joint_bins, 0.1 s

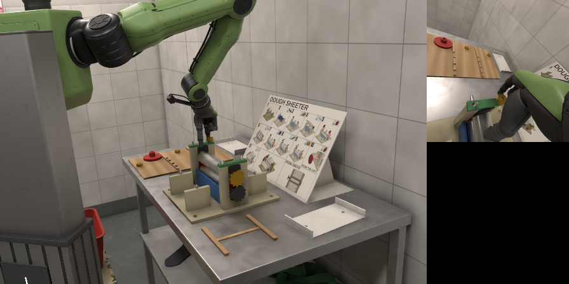R joints -54 124 134 -46 125, 399 -294 172, 0 -1 -100, 100 -2 0, 49, tips 15 4 124, 18 93 125, 6 43 74, -10 41 66. Torso joints 836. Base. Camera -810 -663 533, 92 26 -28, 25 -97 -6

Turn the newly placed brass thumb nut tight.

129 122 130 123 123 125 128 128 128 128 128 128 128 128 128 128 128 128 128 128 128 128
